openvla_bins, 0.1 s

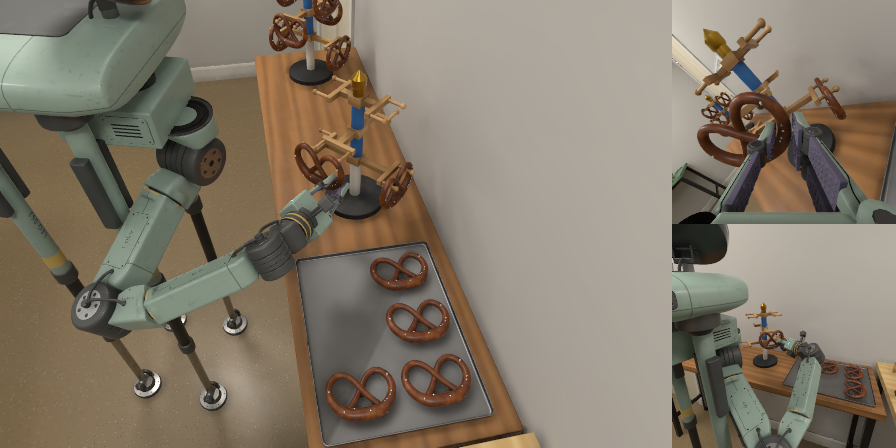R -3 -80 989, 45 -55 70, 65 74 16, 20. Base. Camera 871, 0 -67 -74

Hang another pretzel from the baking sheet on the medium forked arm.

132 124 131 128 128 128 33 128 128 128
